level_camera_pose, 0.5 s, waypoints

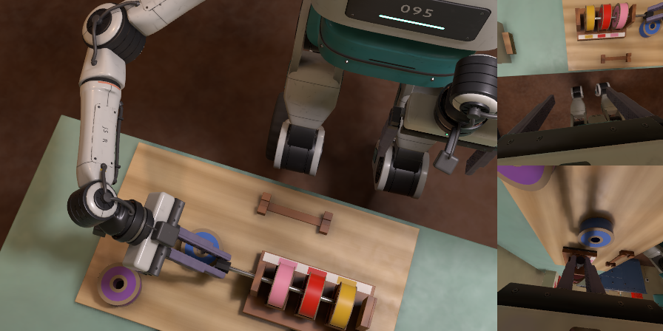R -48 1195 228, 73 64 -24, 31 0 95, 21. L 283 1028 368, 0 100 0, -97 0 22, 128. Camera 1272, 0 95 32, 100 0 0
R488799307573564476531500595021 L571757342500600500403500522128

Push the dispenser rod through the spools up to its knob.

R498799304573563476531500595000
